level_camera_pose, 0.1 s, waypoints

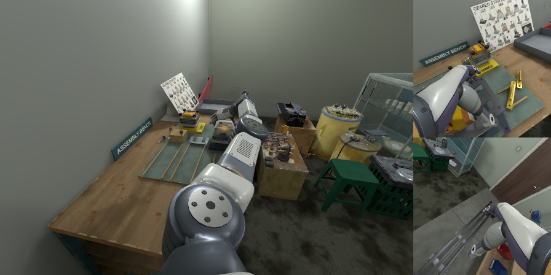R 570 281 -19, 0 100 0, 99 0 12, 96, tips 15 -12 123, 21 106 124, 4 106 125, -13 107 122, -28 104 102. L 99 443 891, 6 91 41, 93 10 -34, 96, tips 17 22 118, 21 -112 121, 3 -97 123, -14 -93 122, -28 -110 98. Base. Head 83 31. Camera 556, 0 52 85, 100 0 0
R643570245500600500599500512096t500500500i500500500m500500500r500500500l500500500 L525611473506591541593510466096t500500500i500500500m500500500r500500500l500500500 B500500500 E500500

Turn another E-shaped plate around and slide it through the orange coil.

L524612468504595530593508464096t498497502m500503500r501504501 E497500
